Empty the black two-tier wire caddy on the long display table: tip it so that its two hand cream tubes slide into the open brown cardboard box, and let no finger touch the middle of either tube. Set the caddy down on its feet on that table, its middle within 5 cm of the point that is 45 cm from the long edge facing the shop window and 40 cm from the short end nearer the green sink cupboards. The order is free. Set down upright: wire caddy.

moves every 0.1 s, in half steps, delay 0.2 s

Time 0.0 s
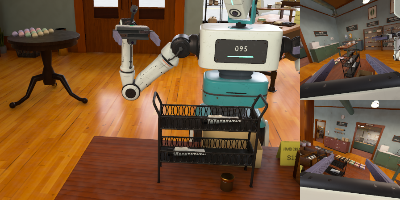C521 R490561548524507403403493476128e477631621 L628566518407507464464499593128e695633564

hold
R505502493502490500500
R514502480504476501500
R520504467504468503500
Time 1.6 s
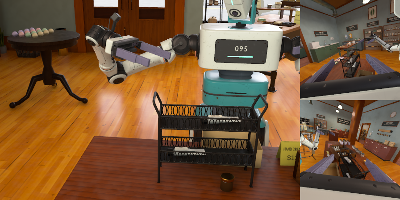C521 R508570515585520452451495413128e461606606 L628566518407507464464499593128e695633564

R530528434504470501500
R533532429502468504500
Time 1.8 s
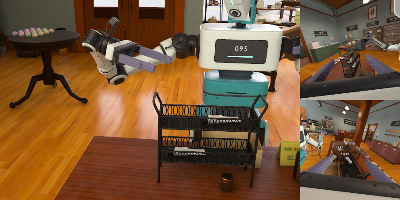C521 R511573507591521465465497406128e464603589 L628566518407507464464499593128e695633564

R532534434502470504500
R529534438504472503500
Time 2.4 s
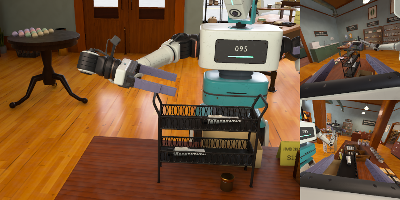C521 R519582489597524493493500400128e479593560 L628566518407507464464499593128e695633564

hold
R510532499501500494500
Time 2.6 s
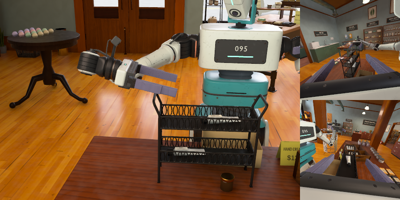C521 R519582489597524493493500400128e480593559 L628566518407507464464499593128e695633564

R518564498500500484500
R520578498500500480500
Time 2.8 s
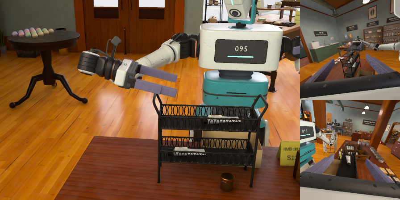C521 R520582489597523493492499400128e480593559 L628566518407507464464499593128e695633564

R522576497497500478500
R530570498497500478500
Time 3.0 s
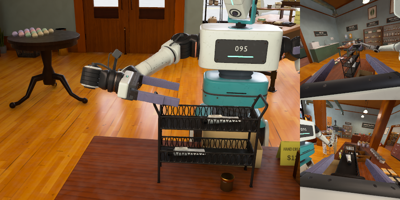C521 R522593489599515493493500400128e481603562 L628566518407507464464499593128e695633564

R538564497500500480500
R548546498500500488500
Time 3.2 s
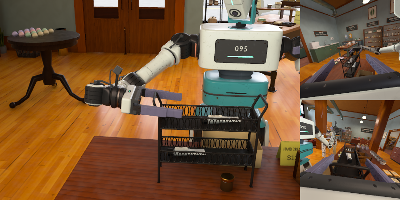C521 R526601488600506493493499400128e483610563 L628566518407507464464499593128e695633564

R552526498
R548510498500500498500
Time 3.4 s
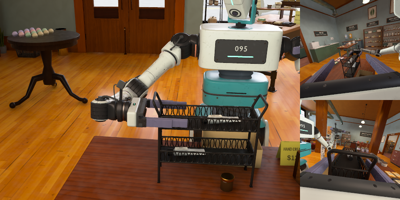C521 R529606488600501493493500400128e484613564 L628566518407507464464499593128e695633564

R540504497
R522500497
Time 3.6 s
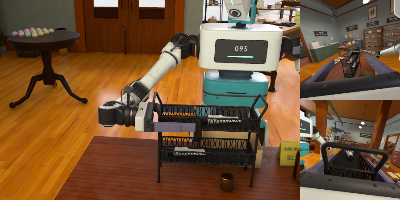C521 R536608488600500493493500400128e487618565 L628566518407507464464499593128e695633564

hold
hold
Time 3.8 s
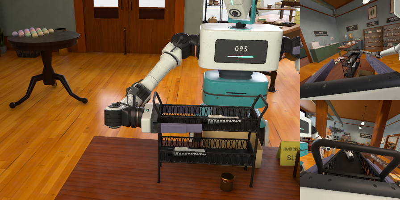C521 R539608487600500492492500400128e488619565 L628566518407507464464499593128e695633564

R500500502500500500460
R500500502500500500460
R502500500500500500460
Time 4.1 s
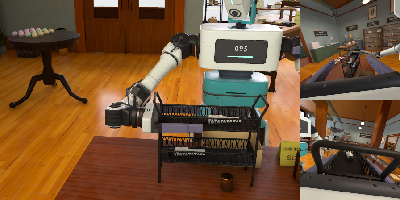C521 R539608487600500492492500400128e488619565 L628566518407507464464499593128e695633564

R502500500500500500460
R500500500500500500460
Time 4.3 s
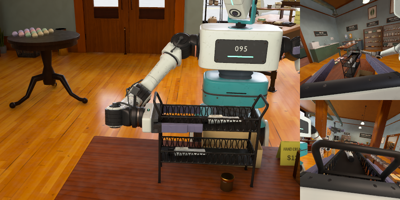C521 R539608488600500492492500400107e488619565 L628566518407507464464499593128e695633564

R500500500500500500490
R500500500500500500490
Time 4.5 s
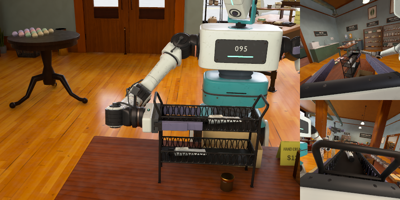C521 R539608488600500492492500400100e488619565 L628566518407507464464499593128e695633564

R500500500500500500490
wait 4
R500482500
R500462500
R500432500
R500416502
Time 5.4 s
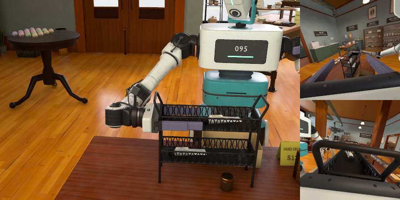C521 R539607487600501492492501400100e487618565 L628566518407507464464499593128e695633564

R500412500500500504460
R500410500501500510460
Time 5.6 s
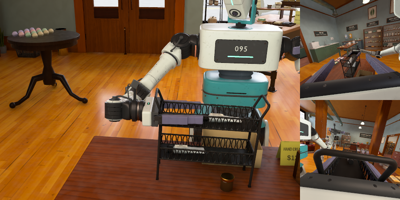C521 R539599487600499493493500400102e486615564 L628566518407507464464499593128e695633564

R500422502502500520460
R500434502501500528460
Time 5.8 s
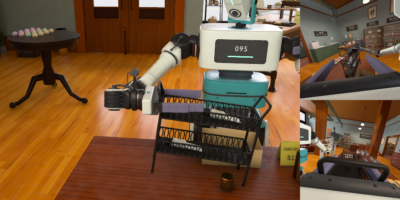C521 R539591487600500492492500400105e485613563 L628566518407507464464499593128e695633564

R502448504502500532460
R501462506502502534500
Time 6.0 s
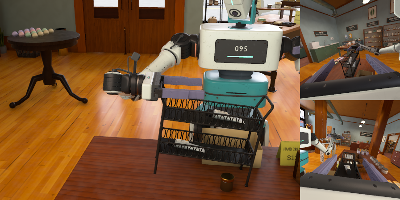C521 R539582488600507493492500400105e484607561 L628566518407507464464499593128e695633564

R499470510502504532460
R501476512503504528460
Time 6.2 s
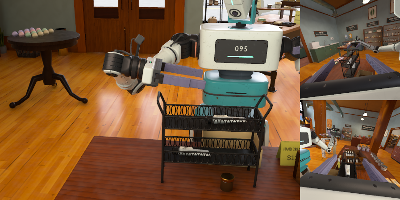C521 R539574488597522493492500400088e482595557 L628566518407507464464499593128e695633564

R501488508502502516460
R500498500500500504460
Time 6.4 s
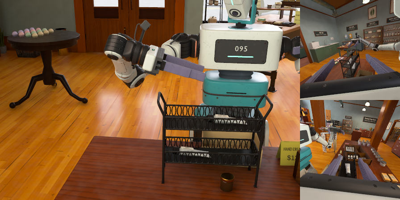C521 R539572489595531492491500400065e482592557 L628566518407507464464499593128e695633564

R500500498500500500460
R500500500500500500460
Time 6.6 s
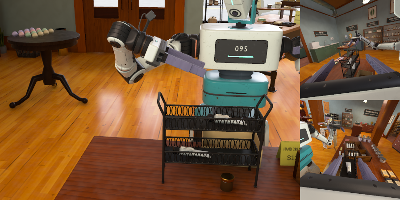C521 R539570490592538491490500400053e481589556 L628566518407507464464499593128e695633564

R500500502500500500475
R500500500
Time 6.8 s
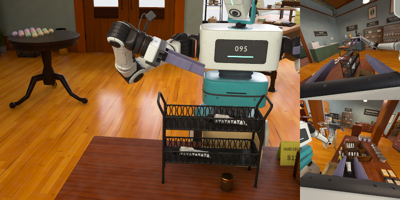C521 R539570490592538491490501400025e481589556 L628566518407507464464499593128e695633564

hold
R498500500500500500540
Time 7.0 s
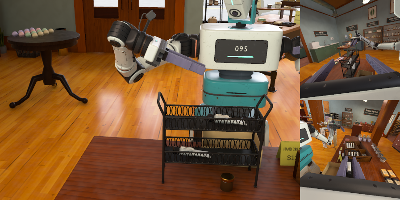C521 R539570490592538491490501400000e481589556 L628566518407507464464499593128e695633564

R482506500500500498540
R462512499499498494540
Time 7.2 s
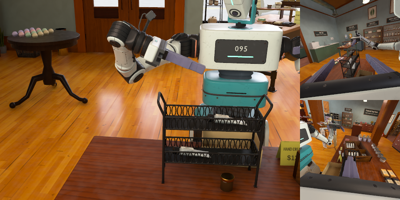C521 R539570490592538491490501400000e481589556 L628566518407507464464499593128e695633564

R453516498499498490540
R457520497499498490540
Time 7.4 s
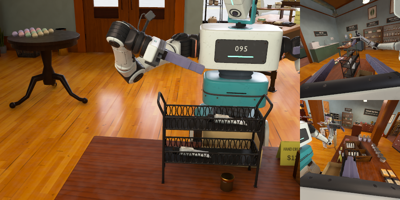C521 R536571490593537491490501400000e481589557 L628566518407507464464499593128e695633564

R461526497499498492540
R463530495499498490540
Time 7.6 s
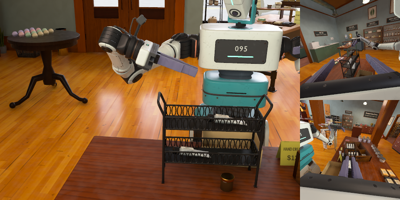C521 R531573490594533492491500400032e480590558 L628566518407507464464499593128e695633564

R469534494499498490540
R475536493499498490540
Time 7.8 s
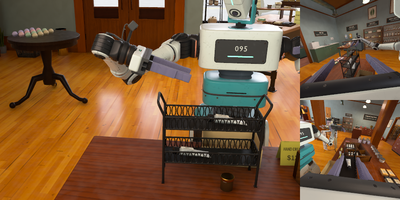C521 R528575489595531492492500400060e480591558 L628566518407507464464499593128e695633564

R487524496499498494529
hold
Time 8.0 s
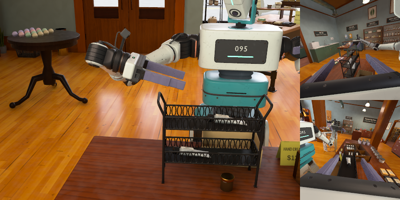C521 R523580489596526493493500400110e480593559 L628566518407507464464499593128e695633564

R500500500
hold
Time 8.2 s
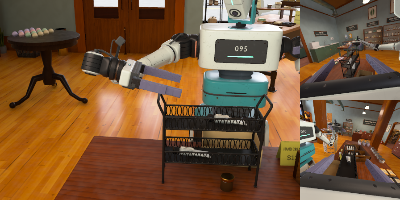C521 R522582488597524494494500400128e480593559 L628566518407507464464499593128e695633564

R500504500
R508530499501500494500
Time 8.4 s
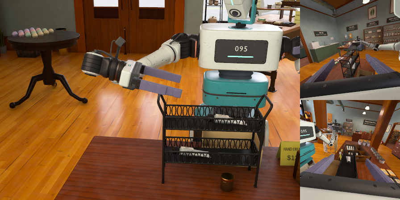C521 R522582488597524494494500400128e480593559 L628566518407507464464499593128e695633564

R518560500500500486500
R522574499500500480500
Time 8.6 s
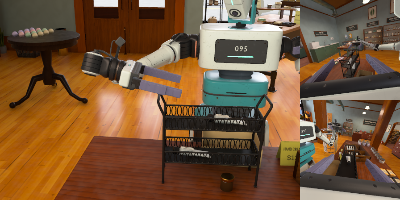C521 R523583488597523494493500400128e480596559 L628566518407507464464499593128e695633564

R522574497499500478500
R528572499499500478500
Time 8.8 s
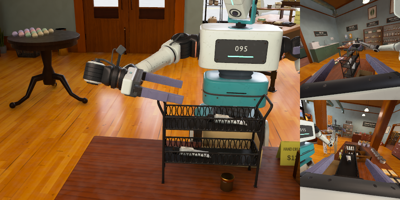C521 R525591488598517494493500400128e481603562 L628566518407507464464499593128e695633564

R536566498500500480500
R546548496498500486500
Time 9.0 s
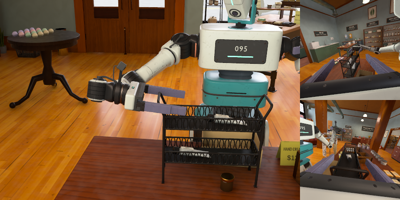C521 R528599488599509494493500400128e483610563 L628566518407507464464499593128e695633564

R554526497
R550512498
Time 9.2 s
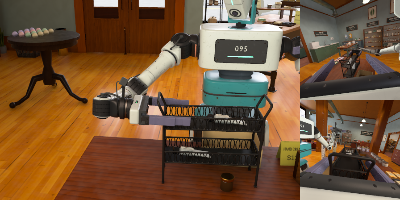C521 R532606488600501493493500400128e486615564 L628566518407507464464499593128e695633564

R540504499
R522502499
